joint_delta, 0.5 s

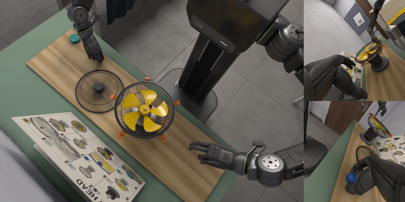R joints 51 83 -83 99 124 -46 -84, 382 -365 23, 0 0 -100, 27 96 0, 35, tips 13 15 104, 20 63 106, 5 63 106, -8 34 55, -17 33 50. L joints 90 79 -100 108 142 -42 -69, 468 235 212, 14 -36 -92, -32 86 -39, 70, tips 13 2 105, 20 -80 105, 5 -80 106, -8 -34 55, -18 -33 50. Torso joints 732. Base. Camera 721 147 947, -34 -18 -92, -66 74 10

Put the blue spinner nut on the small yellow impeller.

R499500500499501500499475t500504500i500489499m500489499l500500500 L500500500500500500500499t500500500i500500500m500500500r500500500l500500499 B500500500
